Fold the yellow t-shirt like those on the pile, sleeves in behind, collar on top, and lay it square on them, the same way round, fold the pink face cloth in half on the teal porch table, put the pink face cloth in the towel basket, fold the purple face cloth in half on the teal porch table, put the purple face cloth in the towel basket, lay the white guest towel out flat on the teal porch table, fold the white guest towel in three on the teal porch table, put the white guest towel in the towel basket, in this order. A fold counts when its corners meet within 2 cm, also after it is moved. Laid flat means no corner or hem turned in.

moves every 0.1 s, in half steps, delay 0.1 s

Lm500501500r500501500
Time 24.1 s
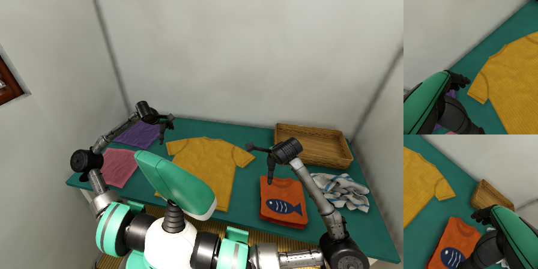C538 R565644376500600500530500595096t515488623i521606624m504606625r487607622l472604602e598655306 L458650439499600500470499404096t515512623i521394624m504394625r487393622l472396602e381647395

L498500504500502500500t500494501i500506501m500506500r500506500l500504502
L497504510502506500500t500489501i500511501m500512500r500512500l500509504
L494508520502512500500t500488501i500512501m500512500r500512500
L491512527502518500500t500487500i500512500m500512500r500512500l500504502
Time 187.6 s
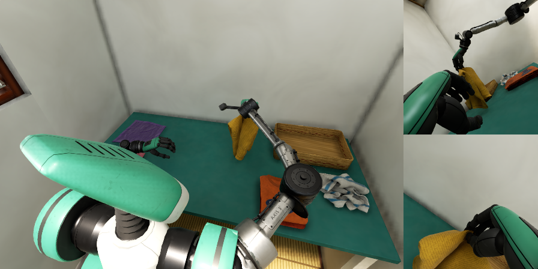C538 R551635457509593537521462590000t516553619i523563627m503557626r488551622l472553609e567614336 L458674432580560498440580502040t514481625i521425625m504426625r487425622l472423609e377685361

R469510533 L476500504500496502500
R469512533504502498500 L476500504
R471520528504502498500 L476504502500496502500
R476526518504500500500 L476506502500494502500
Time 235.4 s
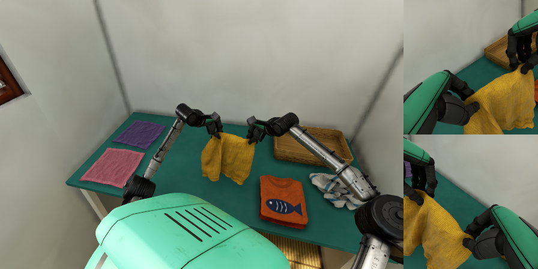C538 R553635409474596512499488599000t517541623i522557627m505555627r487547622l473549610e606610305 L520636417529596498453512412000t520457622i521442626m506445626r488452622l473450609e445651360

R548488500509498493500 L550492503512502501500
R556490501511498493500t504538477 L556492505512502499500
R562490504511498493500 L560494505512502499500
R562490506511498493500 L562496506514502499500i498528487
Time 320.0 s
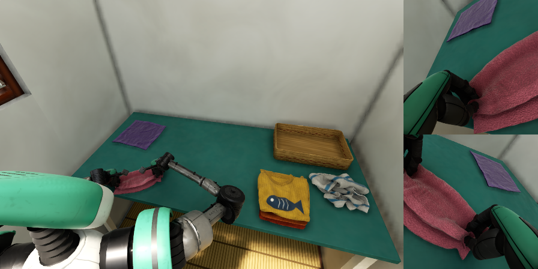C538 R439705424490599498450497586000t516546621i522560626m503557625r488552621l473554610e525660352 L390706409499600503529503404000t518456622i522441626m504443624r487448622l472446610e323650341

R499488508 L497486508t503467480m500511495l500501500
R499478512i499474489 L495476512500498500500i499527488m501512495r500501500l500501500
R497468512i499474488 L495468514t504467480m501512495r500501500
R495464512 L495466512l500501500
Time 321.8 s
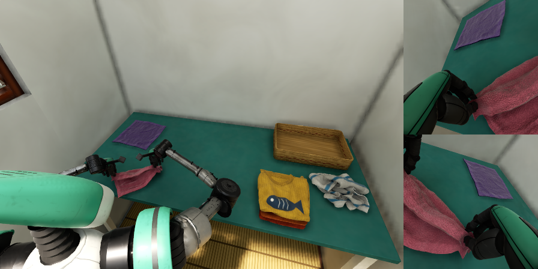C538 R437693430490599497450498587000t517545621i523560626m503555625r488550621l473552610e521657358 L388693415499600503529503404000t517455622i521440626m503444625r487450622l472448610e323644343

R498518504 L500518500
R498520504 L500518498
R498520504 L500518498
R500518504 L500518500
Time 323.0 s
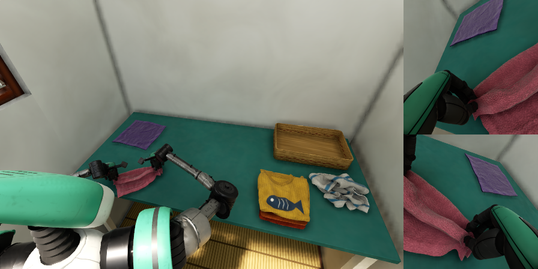C538 R437700432490599497450498587000t518546621i523560626m503555625r488550621l473552610e519660357 L388700415499600503529503404000t517455622i521440626m503444625r487450622l472448610e324647343

R516502505 L516500501
R520504506 L520500504
R526504506 L526502506
R530504507 L532502507
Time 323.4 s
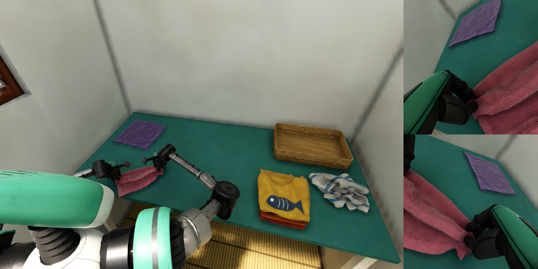C538 R441701433490599497450498587000t518546621i523560626m503555625r488550621l473552610e521660356 L392701416499600503529503404000t517455622i521440626m503444625r487450622l472448610e327648345

R532506507 L532502507
R530506507e515490491 L532502507
R529504509 L532502507
R531504509 L532502505
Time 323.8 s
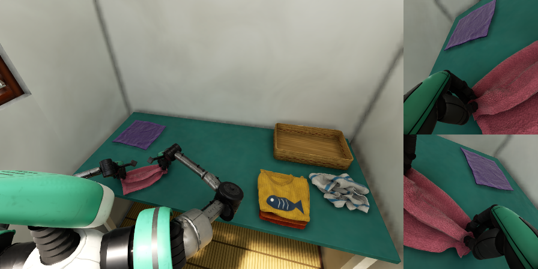C538 R448702435490599497450497587000t518546621i523560626m503555625r488550621l473552610e524658354 L399701418499600503529503404000t517455622i521440626m503444625r487450622l472448610e333649348

R526506506 L528502505e521498512
R522504506 L522502504e519496512
R518504506 L518500506
R514504503 L512500503
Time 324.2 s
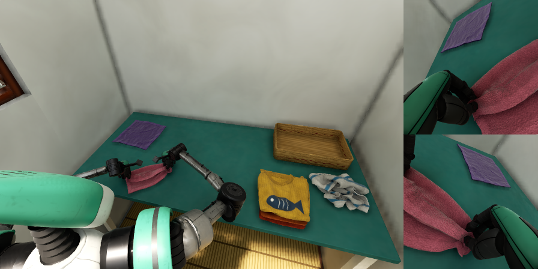C538 R453703437490599497450497587000t518546621i523560626m503555625r488550621l473552610e526658353 L404702419498600503529503404000t517455622i521440626m503444625r487450622l472448610e337649351

R506504501
R502508500 L502500500
hold
hold
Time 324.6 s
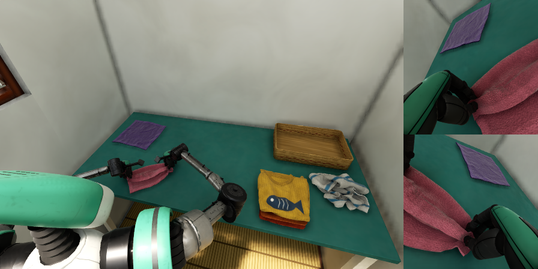C538 R454704437490599497450497587000t518546621i523560626m503555625r488550621l473552610e526658353 L405702419499600503529503404000t517455622i521440626m503444625r487450622l472448610e338649351

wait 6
R500502498
hold
hold
hold
Rt503529484i497476490m501490495r500501500l500501500
R502502496t500514493i497485494m501496497r500505500l499505500
R503502494t499494501i500497498m501503499r500509500l498510500
R505504492t499485503i502501499m501507500r500511500l500507500
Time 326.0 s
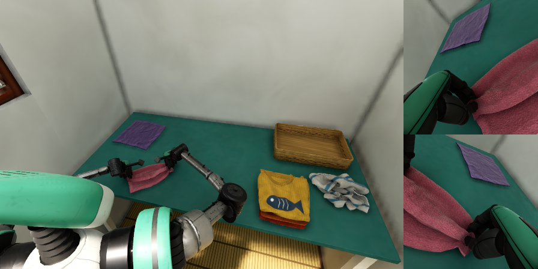C538 R454704436490599497450497587000t516546621i520561626m503556625r488553621l472555610e527658352 L405702419499600503529503404000t517455622i521440626m503444625r487450622l472448610e338649351

R503504492i500499499m501505501r500507500l500506500
R503502492t498482503i500504499m501508501r500507500l500507500
R503502492t499485502m501507501l500507500
R503502492t499484501i500508500m501510500r500506500l501508500
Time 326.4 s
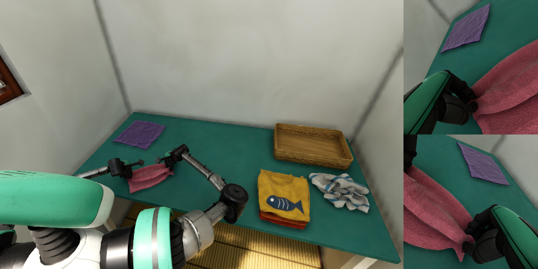C538 R455704435490600497450497587023t515527625i521564625m504565625r488565621l472566610e528657351 L405702419499600503529503404000t517455622i521440626m503444625r487450622l472448610e338649351

R503502492t499490500i500505500m500507500l501504500
R503500492t499491499i499508500m500509500r500506500l500506500
R503500494t500498499i499507500m499507500r500505500
R503500494t501500500i499509500m500508500r500506500l500506499
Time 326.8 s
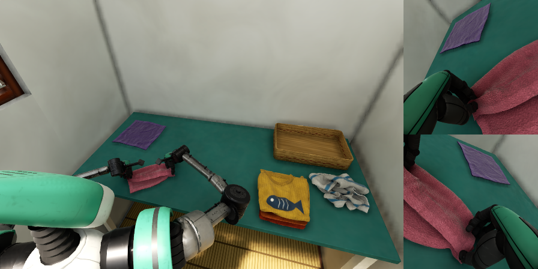C538 R456704434490600497450498587041t514516624i521571625m505573625r488570621l472572610e529657350 L405702419499600503529503404000t517455622i521440626m503444625r487450622l472448610e338649351

Rt501503500
R500500498t501503500i500503500m500503500r500501500l500501500
Rt501509499i501495500m500497500r500496500l500497500
Rt501516497i500489499m500493499r500496500l500496500
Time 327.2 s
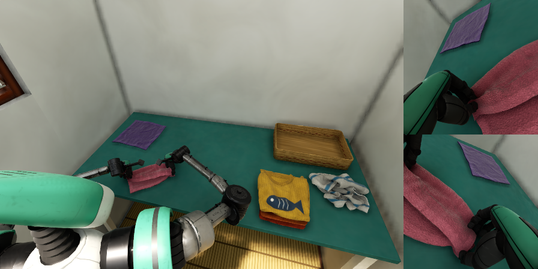C538 R456704433490599497450498587044t515519624i520578625m504579625r488574621l472576609e529657350 L405702419499600503529503404000t517455622i521440626m503444625r487450622l472448610e338649351

Rt502523494i500486498m500491499
R500494500t501516496r500498500l500497500
R500482498t500505500i500495500m500496500r500496500l500496500
R500474500t500497502i500500501m500499501r500498500l500498500
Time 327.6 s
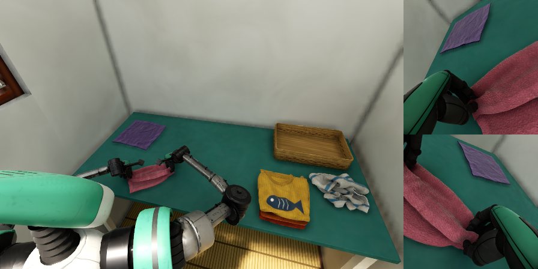C538 R456703433490599497450498587014t516539620i521565624m504570624r488569621l472571609e529657350 L405702419499600503529503404000t517455622i521440626m503444625r487450622l472448610e338649351

R500474502t499486503i500508501m500506501r500506501l500506501
R497474506t499476503i500516501m500513501r500513501l500513501
R497474510t499475502i500517500m500513500r500513500l500515500
R497482510i500511500r500510499
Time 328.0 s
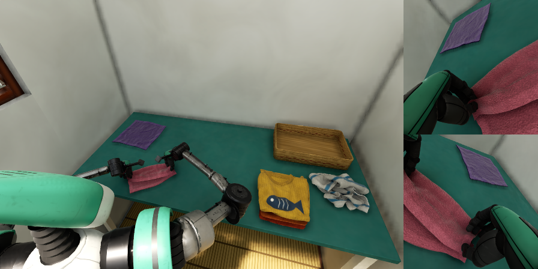C538 R456698434490599497450497587041t515521624i521577625m504578625r488577622l472580610e529655351 L405702419499600503529503404000t517455622i521440626m503444625r487450622l472448610e338649351

R498492504
hold
R500498500
hold
